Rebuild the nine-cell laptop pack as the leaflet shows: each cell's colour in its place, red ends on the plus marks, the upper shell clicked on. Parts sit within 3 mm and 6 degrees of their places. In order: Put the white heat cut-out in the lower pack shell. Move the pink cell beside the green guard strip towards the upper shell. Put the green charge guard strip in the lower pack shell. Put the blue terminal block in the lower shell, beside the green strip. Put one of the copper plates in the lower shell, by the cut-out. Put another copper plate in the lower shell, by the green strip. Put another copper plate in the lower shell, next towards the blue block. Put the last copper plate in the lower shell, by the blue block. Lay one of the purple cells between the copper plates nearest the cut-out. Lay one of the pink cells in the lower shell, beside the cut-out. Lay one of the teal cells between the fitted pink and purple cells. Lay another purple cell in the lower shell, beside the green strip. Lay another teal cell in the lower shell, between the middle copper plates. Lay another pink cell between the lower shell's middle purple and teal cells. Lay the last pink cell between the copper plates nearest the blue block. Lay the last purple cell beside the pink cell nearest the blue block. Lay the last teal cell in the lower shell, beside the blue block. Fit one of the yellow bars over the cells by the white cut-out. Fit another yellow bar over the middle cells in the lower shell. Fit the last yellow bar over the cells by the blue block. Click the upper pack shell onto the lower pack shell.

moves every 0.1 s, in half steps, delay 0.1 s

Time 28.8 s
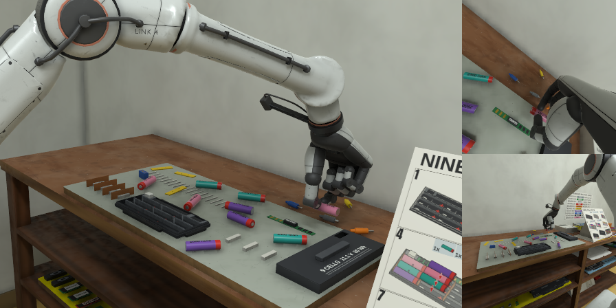C516 R550595487491599490567514573003t524549654i526582657m509563589r486560580l469559572e446505424

hold
R497498499499500498500
hold
hold
R500512500500504500500
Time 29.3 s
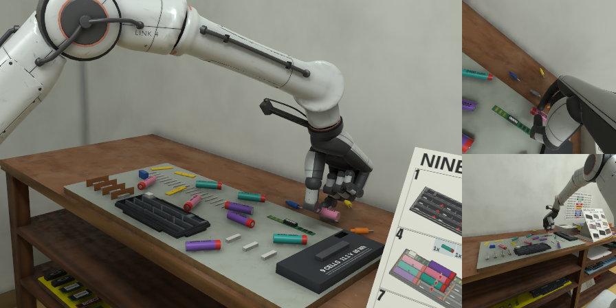C516 R550597487492599489567514573003t524549654i526582657m509564589r486561579l469559572e446506424

R500528500500506500500
R500532500
R500520500
R497510499
R497506499
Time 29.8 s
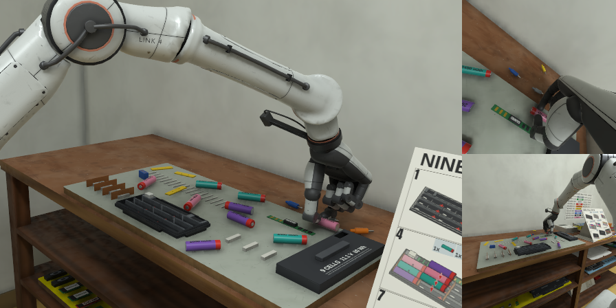C516 R550603487491599489569514571003t524549654i526582657m509564589r486561579l469559572e447507424

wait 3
Rt501507497i501494497
Rt500502499i500498499
Rt500499500i500501500
Rt500498500
Rt500497500i500502500
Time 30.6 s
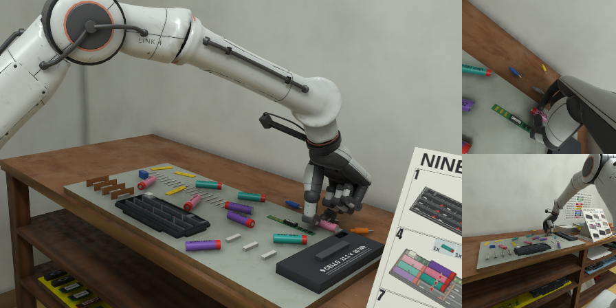C516 R550604487491599489569514571004t524548654i525583657m509564589r486561579l469559572e447507424

Rt500497500i500503500
Ri499505500m500498507r500497504l501498505
Rm500499508r500498504l500498504
Rm500500508r500497509l501497508
Rm500500509r500499506l500499505
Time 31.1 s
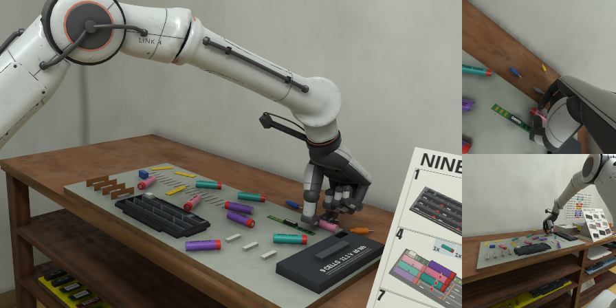C516 R550604487491599489569514571009t524545654i525588657m509562596r486559584l469557576e447507424

Rl500500505
R499496498m500499505r500500503l501500502
R499492498m499500503r500500503l501500502
R499484498r500500503l501500502
R497474499m500500501r500500503l500500502
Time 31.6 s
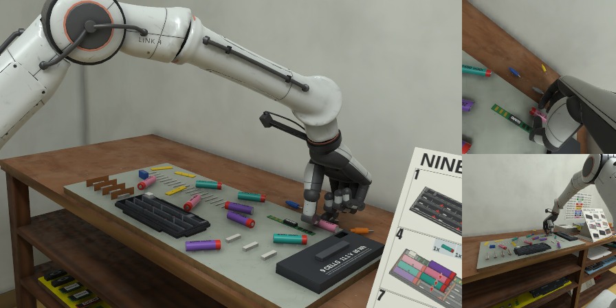C516 R550603487491599489569514571009t524545654i525589657m509562605r486558591l470556582e447507424

R498464501r500499502l500499502
R496458500
R484464499504500498500
R468476498506502495500l501500500
R448484499511502490500
